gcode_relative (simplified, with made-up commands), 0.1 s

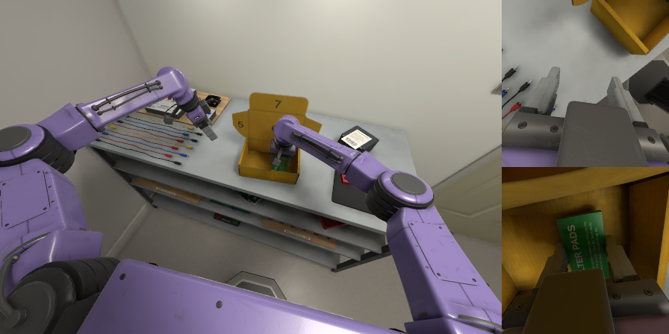R 612 -1 884, 13 0 -99, 3 -100 0, 55. L 597 280 1021, 19 -29 -94, -83 -56 1, 70. Base. Head 13 53. Camera 123 16 1475, 59 13 -80, 22 -98 0

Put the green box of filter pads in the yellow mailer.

T1 G91 G1 X0.1 Y0.1 Z-1.2 A0.0 B0.0 C0.0 S52.9
